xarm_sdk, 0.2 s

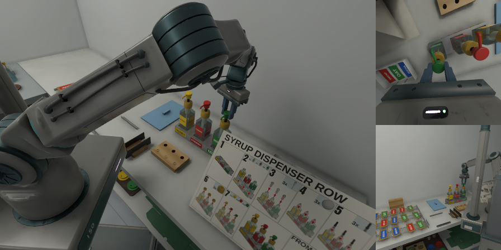R 537 354 224, 0 0 -100, -59 81 0, 28. Base. Camera 384 -238 648, 0 77 -64, 100 5 6
arm.set_servo_cartesian([536.6, 354.5, 224.1, 179.9, 0.0, -143.9])
arm.set_gripper_position(213)
base.move(0.0, 0.0, 0.0)

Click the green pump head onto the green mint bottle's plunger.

arm.set_servo_cartesian([536.5, 354.6, 223.9, 179.9, -0.3, -143.9])
arm.set_gripper_position(329)
